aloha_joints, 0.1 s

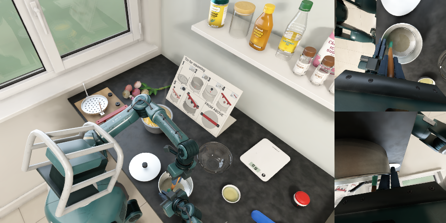R joints 103 43 -118 123 -40 30 114, 311 -1 60, -24 76 -60, -95 -30 1, 5. L joints 106 15 -89 94 118 -95 2, 371 -7 160, -20 -3 -98, 96 20 -20, 13. Torso joints 255. Base. Camera 155 -399 1091, 27 61 -75, 92 -39 1
[1.855, 0.265, -1.547, 1.647, 2.058, -1.650, 0.041, 0.12, 1.802, 0.748, -2.067, 2.146, -0.697, 0.525, 1.982, 0.05, 0.255, 0.000, 0.000, 0.000]

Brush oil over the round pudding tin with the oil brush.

[1.867, 0.189, -1.562, 1.561, 1.993, -1.645, 0.020, 0.00, 1.796, 0.753, -2.063, 2.144, -0.692, 0.530, 1.976, 0.00, 0.255, 0.000, 0.000, 0.000]
